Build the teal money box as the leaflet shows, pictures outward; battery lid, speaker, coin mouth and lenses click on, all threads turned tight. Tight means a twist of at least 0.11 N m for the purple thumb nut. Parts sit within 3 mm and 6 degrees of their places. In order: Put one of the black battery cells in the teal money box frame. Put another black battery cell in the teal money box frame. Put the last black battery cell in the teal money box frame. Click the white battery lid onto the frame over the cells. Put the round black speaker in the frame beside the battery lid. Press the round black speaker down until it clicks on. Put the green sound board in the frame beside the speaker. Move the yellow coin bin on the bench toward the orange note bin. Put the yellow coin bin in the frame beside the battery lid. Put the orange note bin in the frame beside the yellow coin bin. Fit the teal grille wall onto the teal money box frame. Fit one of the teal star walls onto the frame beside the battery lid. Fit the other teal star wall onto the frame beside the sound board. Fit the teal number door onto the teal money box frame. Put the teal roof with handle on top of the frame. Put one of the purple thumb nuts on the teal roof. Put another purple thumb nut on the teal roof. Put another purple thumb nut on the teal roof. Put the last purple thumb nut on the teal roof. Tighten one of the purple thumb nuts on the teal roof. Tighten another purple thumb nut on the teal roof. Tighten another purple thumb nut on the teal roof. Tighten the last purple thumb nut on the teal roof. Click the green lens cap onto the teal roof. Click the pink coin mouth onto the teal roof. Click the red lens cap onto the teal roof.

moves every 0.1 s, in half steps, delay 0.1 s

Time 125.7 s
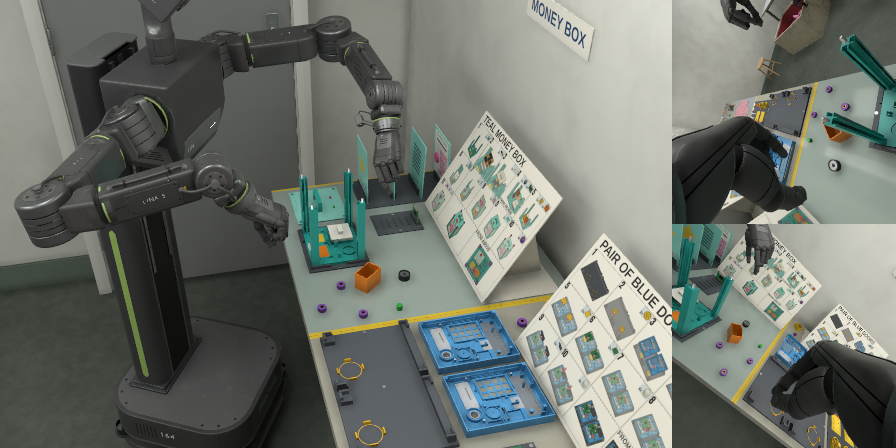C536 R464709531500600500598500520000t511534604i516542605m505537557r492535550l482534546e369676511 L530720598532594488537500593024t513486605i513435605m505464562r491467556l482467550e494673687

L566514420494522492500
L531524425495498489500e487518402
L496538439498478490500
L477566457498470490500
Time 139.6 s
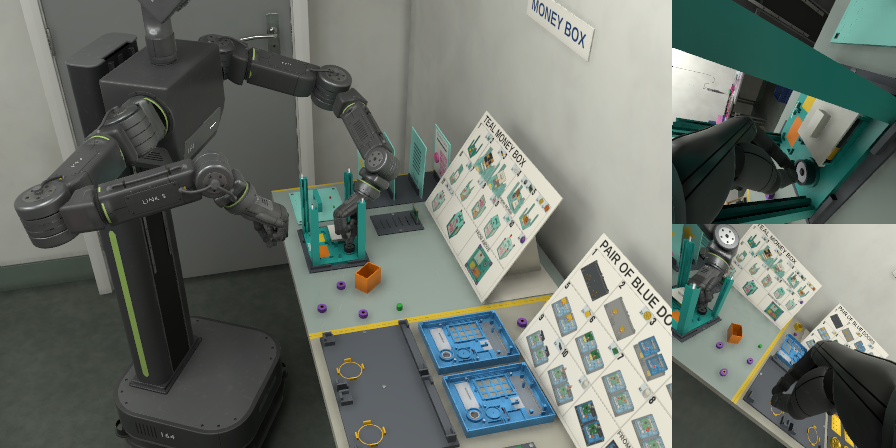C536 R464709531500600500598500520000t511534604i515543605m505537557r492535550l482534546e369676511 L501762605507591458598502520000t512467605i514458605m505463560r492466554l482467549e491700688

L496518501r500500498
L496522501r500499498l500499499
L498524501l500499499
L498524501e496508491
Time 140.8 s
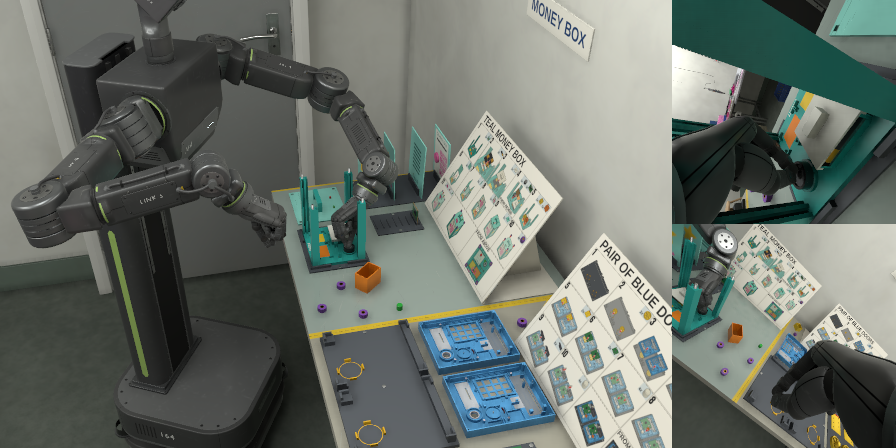C536 R463709531501600500598499520000t511534604i515543605m505537557r492535550l482534546e369676511 L500765603507590457598502520000t510466604i517462604m505463554r492464548l482465543e490701687

Ll500500499
L506520508t503491497i499505498m500499498r500499499l500499499
L506502508t502496499i498500500m500500501r499500500l501500500
L506482508i499500500m500500502r500501502l500501502
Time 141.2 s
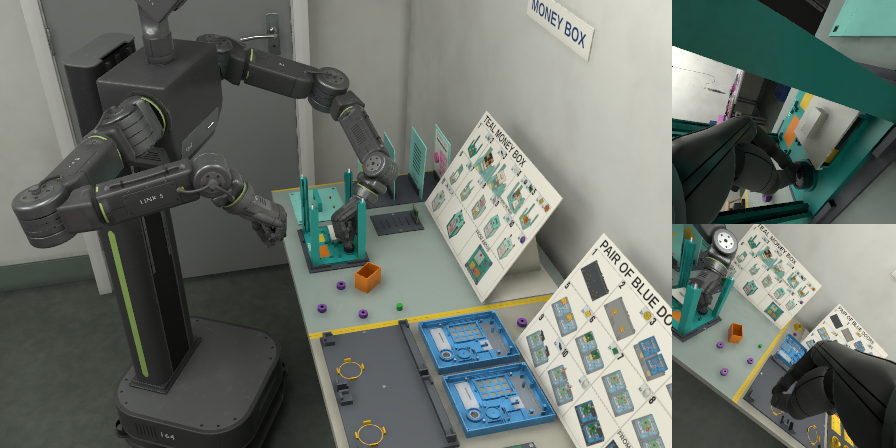C536 R463709531500600500598500520000t511534604i515543605m505537557r492535550l482534546e369676511 L500765604507590458598502520000t511467604i515460605m505462552r492464547l482465543e490701687

L502464503t501496499i500499500m500501504r500502504l501501503
L498442501t501494498i501503499m500501504l500501503
L494426502e510458515
L495408503500498500500t501496499i500500499m500500502r500500502l500501502e511448519
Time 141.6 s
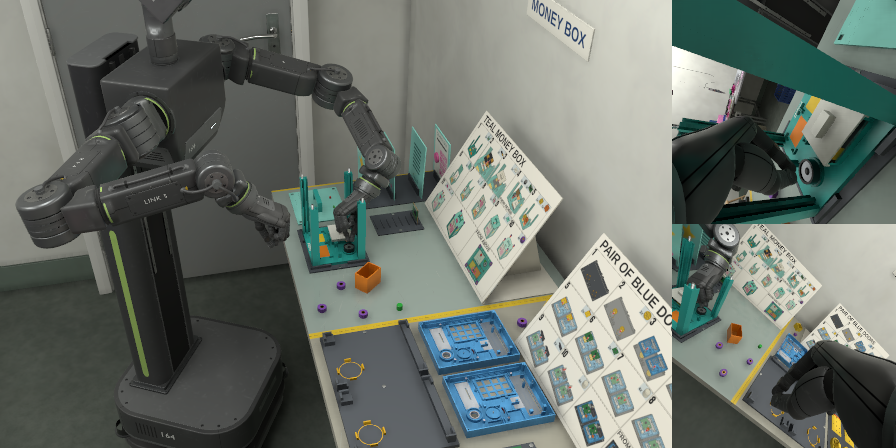C536 R464709531500600500598500520000t511534604i515543605m505537557r492535550l482534546e369677511 L501757604507591458598501520000t511467604i515459605m505463557r492466551l482466546e492697690

L499388508500496500500m500500502e512440524
L501376519501488502500m500500502r500500502e509432538
L501374533504478502500t501497499i500499500m500500502l501500501
L500386549507466503500m500500502r500500502l501500501
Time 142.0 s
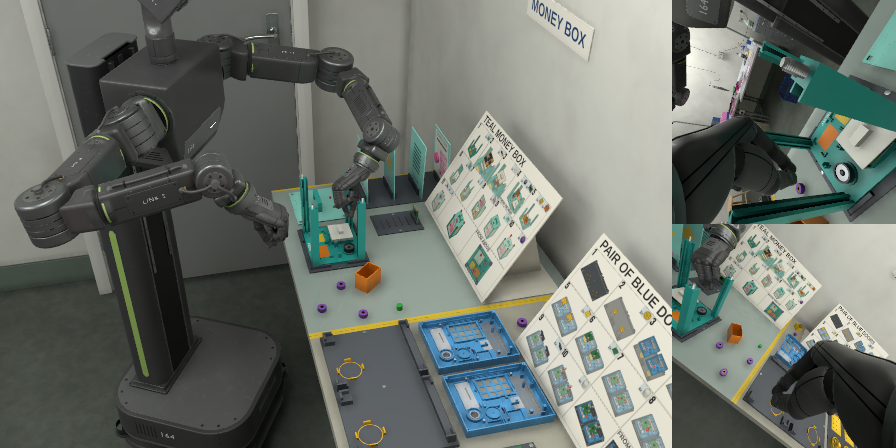C536 R464709531500600500598500520000t511534604i515543605m505537557r492535550l482534546e369676511 L501738607510591460596501526000t511468605i515459605m505463559r492466553l482467547e493686696

L501404558508458504500l500500502
L503426564508454504500
L504442565508452504500e478456576
L504456565509452506500t501496499e473460577
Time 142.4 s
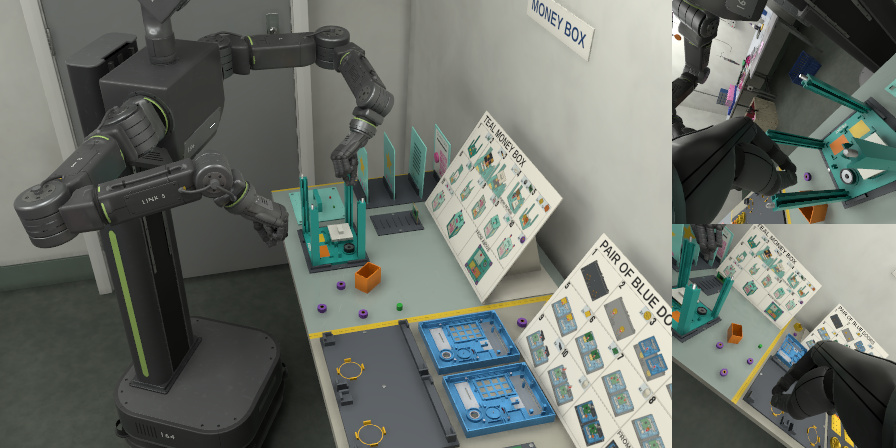C536 R464709531500600500598500520000t511534604i515543605m505537557r492535550l482534546e369676511 L502724617518593467587501550000t511468605i515459605m505463560r492465554l482467549e491677710

L505464567507452507500e472466571
L505470567507452507500e470472565
L505472567507452507500e465474568
L506476564507452507500e465476561
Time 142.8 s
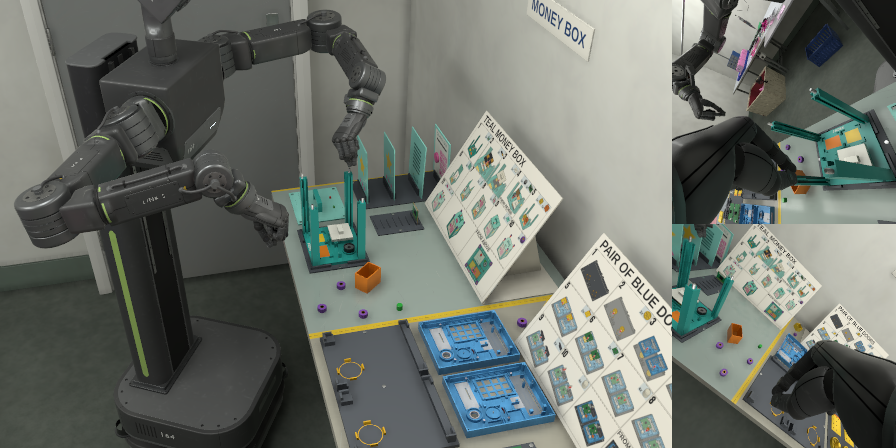C536 R464709531500600500598500520000t511534604i515543605m505537557r492535550l482534546e369677511 L504719628522595477569501572000t511468605i515459605m505463560r492465554l482467549e486672722

L506476564506452508500
L506476564506452508500
L507476566506452508500
L507476566504452509500
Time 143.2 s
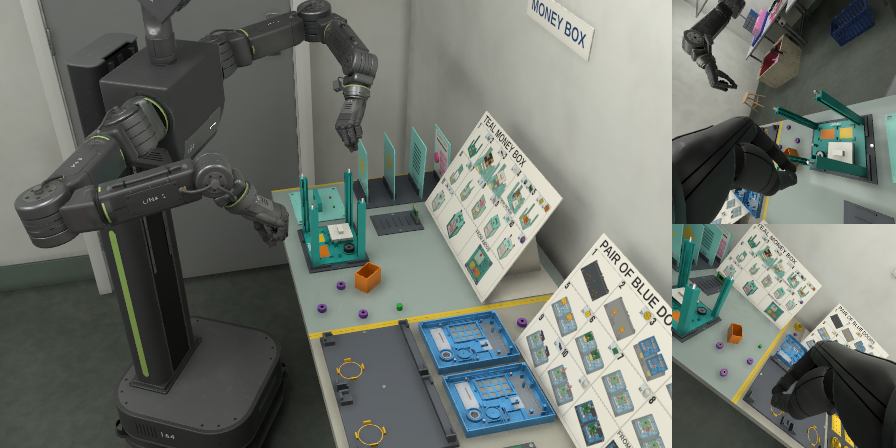C536 R464709531500600500598500520000t511534604i515543605m505537557r492535550l482534546e369677511 L505715639523596487546501589000t511468605i515459605m505463560r492465554l482467549e479669732

L507478566504452509500
L507478566502452510500
L507476566502452510500
L507476566502452510500
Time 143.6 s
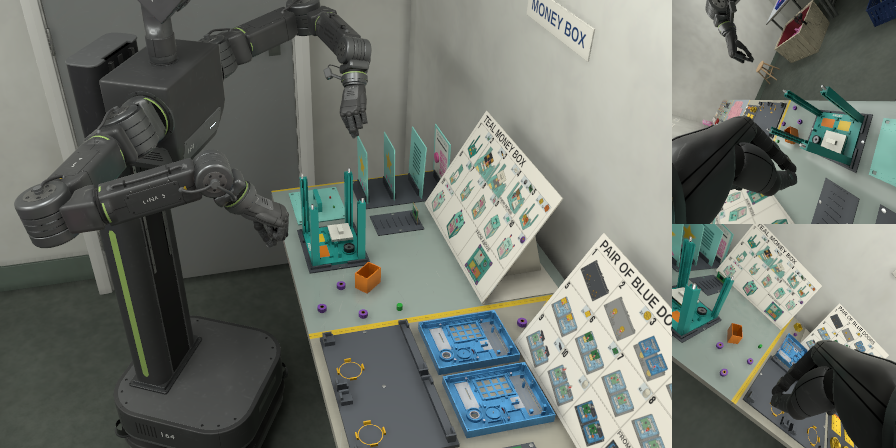C536 R464709531500600500598500520000t511534604i515543605m505537557r492535550l482534546e369677511 L506711650520598495520501598000t511468605i515459605m505463560r492465554l482467549e471668741

L507476566501452509500
L507478566501452509500
L507476566501452509500t501497499
L507476566500452510500
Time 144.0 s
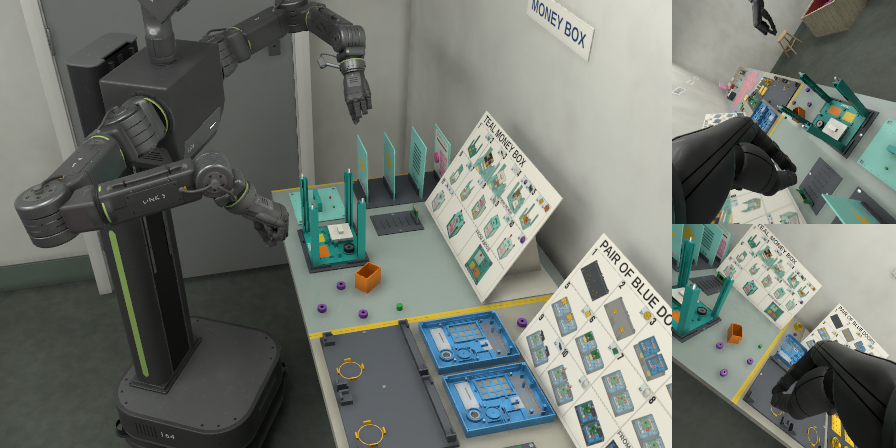C536 R464709531500600500598500520000t511534604i515543605m505537557r492535550l482534546e369677511 L508708661515599500492501600000t511468605i515459605m505463560r492465554l482467549e463669748

L507476566500452510500
L508478568498452511500t501496499
L508476568497452510500l501500499
L508478568497452510500
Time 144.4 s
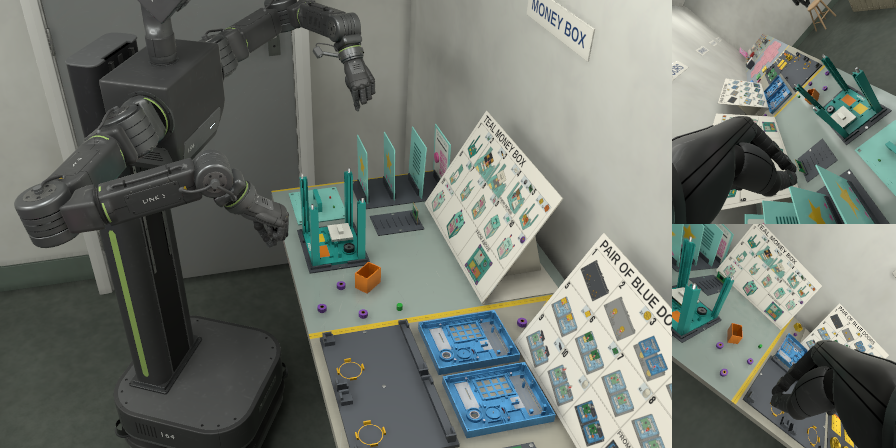C536 R464709531500600500598500520000t511534604i515543605m505537557r492535550l482534546e369677511 L509704672509600502464501593000t511468604i515459605m505463560r492465554l482467549e456672753

L507478566497452510500
L507488566496452508500
L507502566496452508500
L506522557497460507500
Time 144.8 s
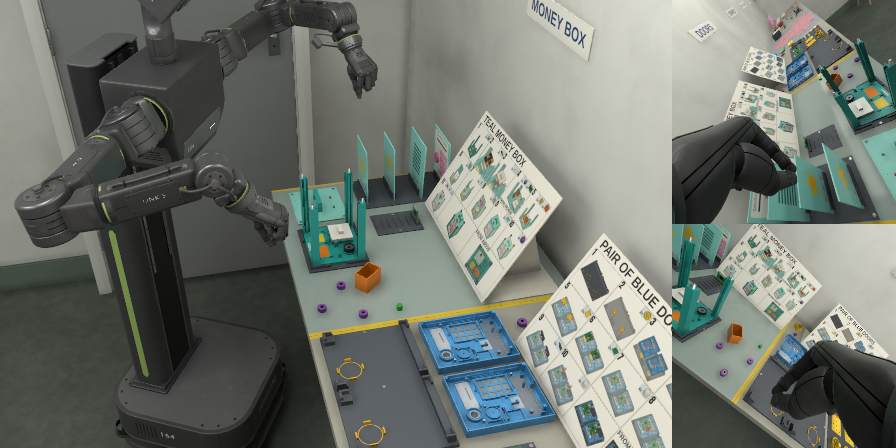C536 R464709531500600500598500520000t511534604i515543605m505537557r492535550l482534546e369677511 L510702683503600501440501580000t511468604i515459605m505463560r492465554l482467548e448674757

L503540539498472504500
L500542522
Ri500496499 L500530510500494500500
L498512504500498500500
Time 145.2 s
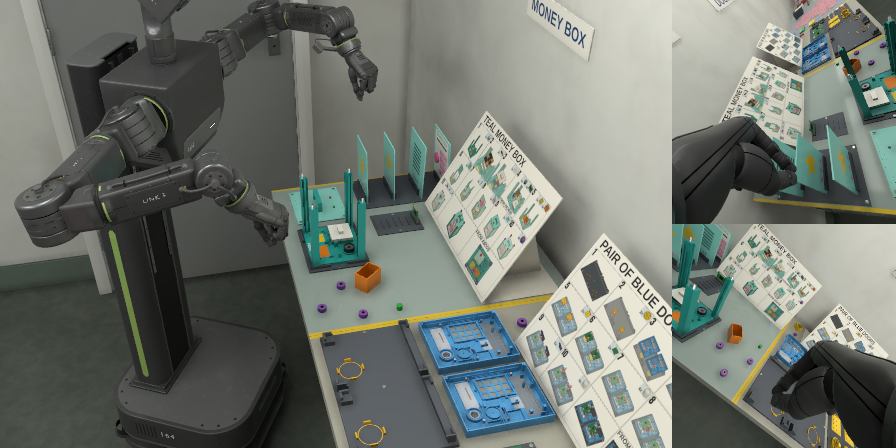C536 R464709531500600500598500520000t511534604i515543605m505537557r492535550l482534546e369677511 L511708688501600500430501572000t511468604i515459605m505463560r492465554l482467548e444677759

L498504501
L497500500
Lt501497499
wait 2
L497500500t501496499
hold
Lr500500499
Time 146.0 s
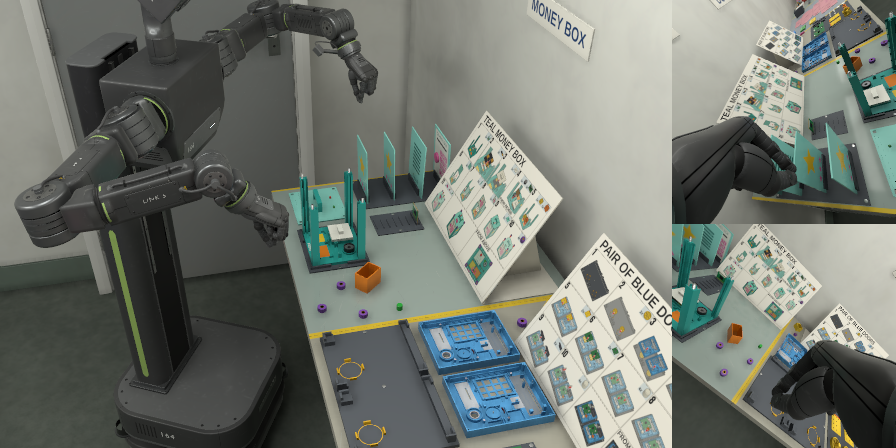C536 R464709531500600500598500520000t511533604i515542605m505537557r492535550l482534546e369677511 L511708688501600500430500572000t511468604i515459605m505463560r492466554l482467548e444677759

Ri500498499 L497500500
Li501499500
hold
Rt501503499i500500499m500500501r500500501l500500501
Rt501503499i500501500m500500502r500500502 Lt501497499
Rl500500502
B498501505
Lt501496499 B493504519
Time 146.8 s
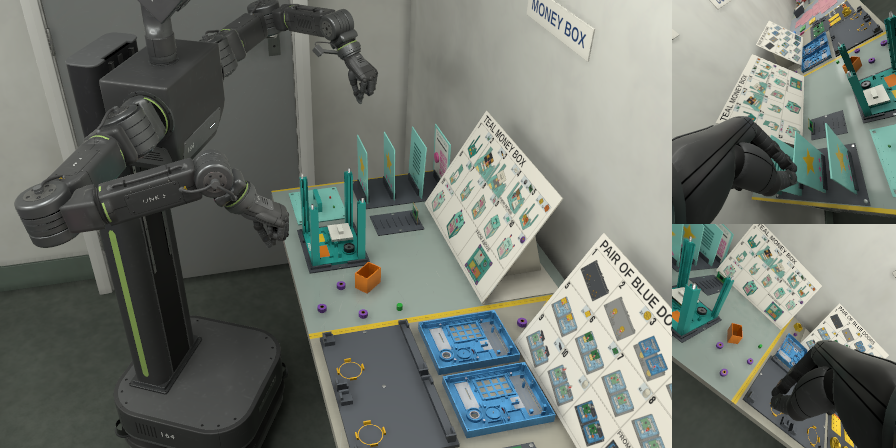C536 R464709532500600500598500520000t511532604i515541605m505537559r492535552l482534547e370677511 L511708688501600500430500572000t511468604i516460605m505463560r492466553l482467548e443677759

L497498502 B486507536
Lm500500499 B481510551
B478512558
Lt501497499 B478512557
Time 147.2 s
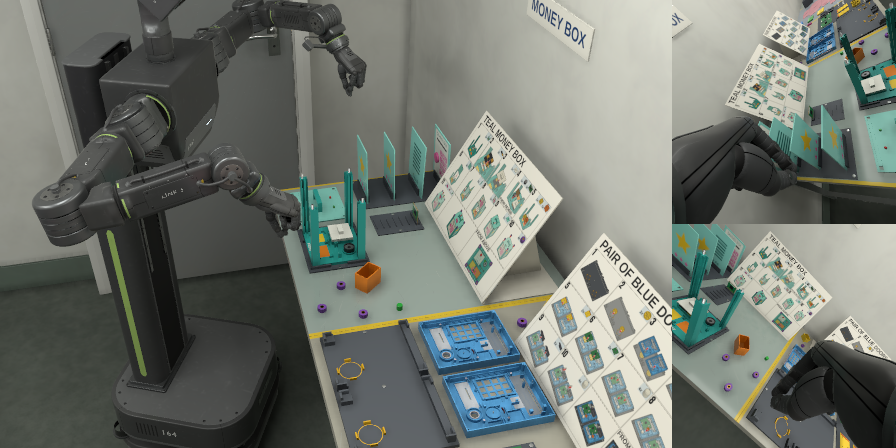C536 R471709546500600500595500532000t511532604i515541605m505537559r492535552l482534548e381677516 L499708707501600501422500563000t511467604i516460605m505463560r492466553l482467548e420677772

B481510548
B487506533
Lt501496499 B495503515
hold
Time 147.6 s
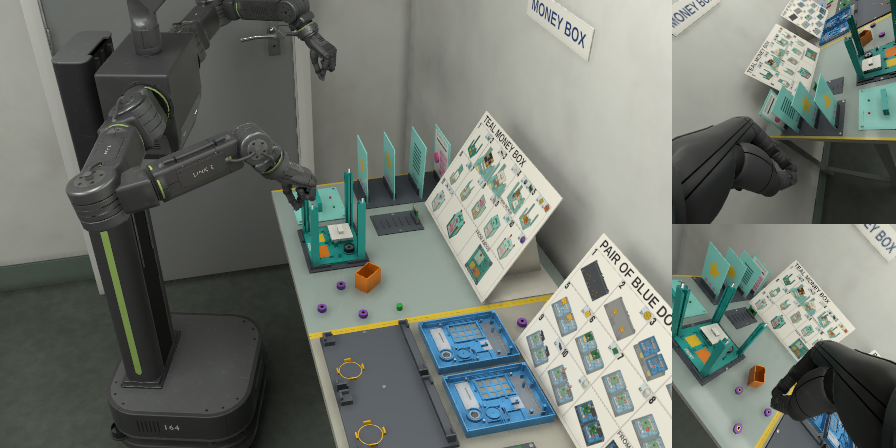C536 R476708565500600500590500543000t511532604i515541605m505537559r492535552l482534548e390676521 L483708728501600500415501552000t511468604i516460605m505463560r492466553l482467548e402677779

hold
hold
hold
hold
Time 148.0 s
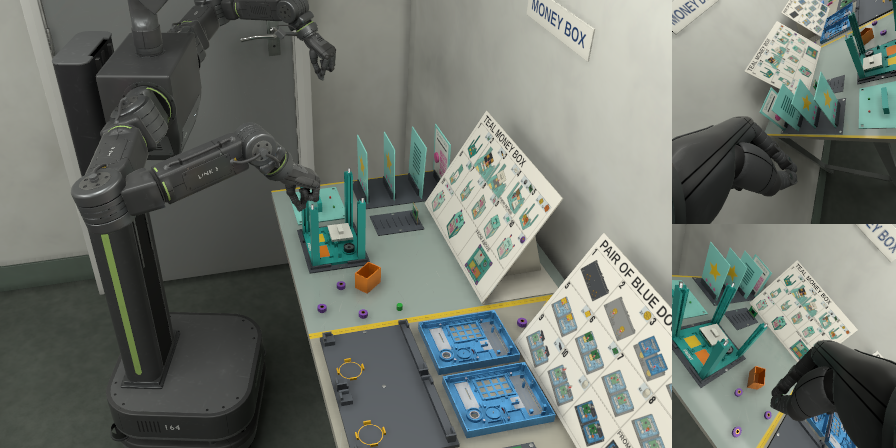C536 R477709563500600500590500543000t511532604i515541605m505537559r492535552l482534548e390677521 L485709727501600501415500553000t511467604i516460605m505463560r492466553l482467548e403677779

Rt501503499
Lt501497499
Ri501501500
hold
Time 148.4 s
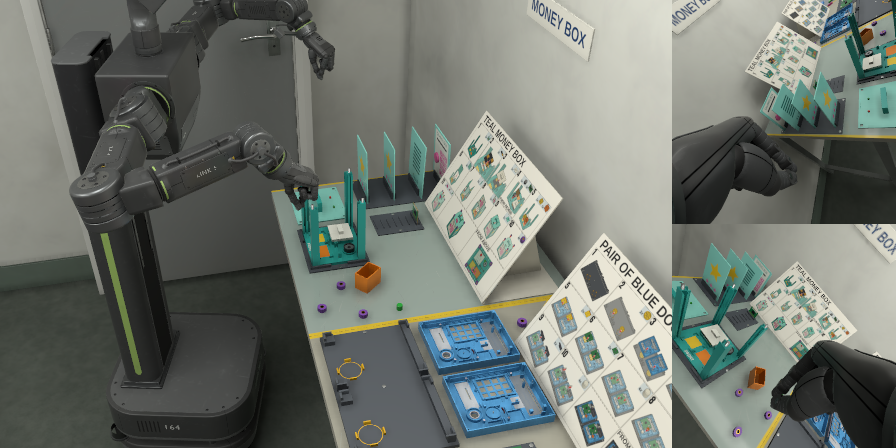C536 R477709564500600500590500543000t511532604i515541605m505537559r492535552l482534548e390677521 L484708727501600500415500553000t511468604i516460605m505463560r492466553l482467548e403677779

Rl501500499 Lt501496499
Rt501503498
hold
Rt501504498i500500499m500500499r500500499
